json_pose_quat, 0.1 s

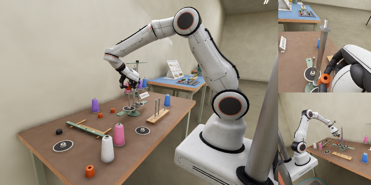R 669 -50 218, 35 -21 -91, -50 -87 1, 13, tips 25 42 155, 25 88 156, 9 64 89, -15 61 79, -31 60 72. Base. Camera -11 640 458, 62 -74 -27, -76 -65 3
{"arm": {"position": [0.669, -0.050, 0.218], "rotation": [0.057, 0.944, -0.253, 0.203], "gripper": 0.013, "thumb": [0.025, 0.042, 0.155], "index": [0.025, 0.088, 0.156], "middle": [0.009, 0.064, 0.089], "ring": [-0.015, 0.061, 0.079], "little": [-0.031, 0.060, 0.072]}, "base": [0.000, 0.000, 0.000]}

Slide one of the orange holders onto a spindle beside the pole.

{"arm": {"position": [0.669, -0.050, 0.214], "rotation": [0.057, 0.944, -0.253, 0.202], "gripper": 0.000, "thumb": [0.026, 0.052, 0.151], "index": [0.026, 0.079, 0.152], "little": [-0.030, 0.059, 0.073]}}
